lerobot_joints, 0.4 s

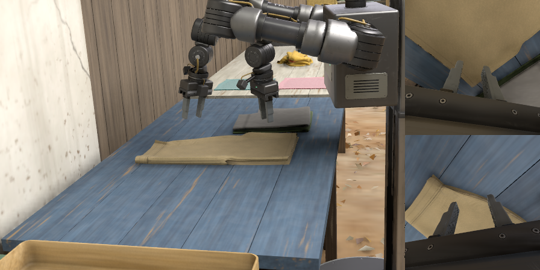R joints 107 8 -113 91 -70 4 36, 586 -84 102, 23 -3 -97, -67 -73 -13, 52. L joints 105 -1 -98 124 -68 8 63, 330 -12 100, -6 -8 -99, 45 -89 4, 34. Torso joints 642. Base. Camera 296 1840 580, 13 -95 -27, -99 -11 -7
{"right_j1.pos": 107.3, "right_j2.pos": 7.6, "right_j3.pos": -112.8, "right_j4.pos": 90.6, "right_j5.pos": -69.6, "right_j6.pos": 3.6, "right_j7.pos": 35.7, "right_grip.pos": 47, "left_j1.pos": 105.2, "left_j2.pos": -1.0, "left_j3.pos": -98.3, "left_j4.pos": 124.2, "left_j5.pos": -68.4, "left_j6.pos": 8.0, "left_j7.pos": 62.7, "left_grip.pos": 31, "t1.pos": 641.6, "forward.pos": 0.0, "left.pos": 0.0, "turn_left.pos": 0.0}

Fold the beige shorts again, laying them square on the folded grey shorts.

{"right_j1.pos": 109.8, "right_j2.pos": 9.0, "right_j3.pos": -111.7, "right_j4.pos": 99.1, "right_j5.pos": -70.0, "right_j6.pos": 7.4, "right_j7.pos": 58.8, "right_grip.pos": 47, "left_j1.pos": 107.1, "left_j2.pos": 7.0, "left_j3.pos": -100.3, "left_j4.pos": 123.9, "left_j5.pos": -69.8, "left_j6.pos": 10.4, "left_j7.pos": 70.4, "left_grip.pos": 38, "t1.pos": 640.8, "forward.pos": 0.0, "left.pos": 0.0, "turn_left.pos": 0.0}
